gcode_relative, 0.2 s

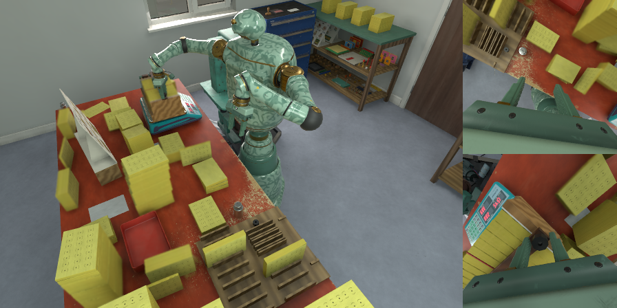R 372 -437 282, -1 0 -100, 77 64 -1, 38. L 409 242 410, 25 0 -97, 0 -100 0, 58. Base. Camera 1045 955 1156, -47 -56 -68, -74 67 -4

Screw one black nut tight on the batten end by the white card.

T1 G91 G1 X0.4 Y0.1 Z-0.5 A0.0 B-0.2 C24.5 S37.7
